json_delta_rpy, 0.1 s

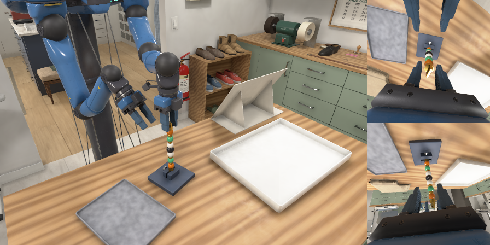R 554 -148 242, 67 15 -73, -22 98 0, 42. L 650 -127 261, 0 0 -100, -6 100 0, 35. Base. Camera 1186 -654 730, -57 64 -52, 75 66 0

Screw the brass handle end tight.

{"left": {"position": {"x": 0.0, "y": -0.1, "z": -0.9}, "rotation": {"roll": 0.0, "pitch": 0.0, "yaw": 12.1}}}
